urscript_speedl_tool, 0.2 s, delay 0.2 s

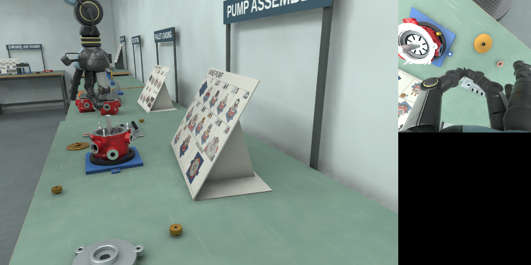R -346 171 980, -3 100 3, -74 -4 67, 0, tips 0 -12 175, 30 110 168, 0 10 178, -30 110 167. Base. Camera 338, -1 28 96, 100 2 0

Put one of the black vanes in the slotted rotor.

speedl(in_tool([0.137, -0.221, -0.021, -0.03, -0.01, -0.40]), a=5)
rq_move(255)
set_thumb([0.000, 0.000, 0.000])
set_index([0.000, 0.000, 0.000])
set_middle([0.000, 0.000, 0.000])
set_ring([0.000, 0.000, 0.000])
set_base([0.000, 0.000, 0.00])
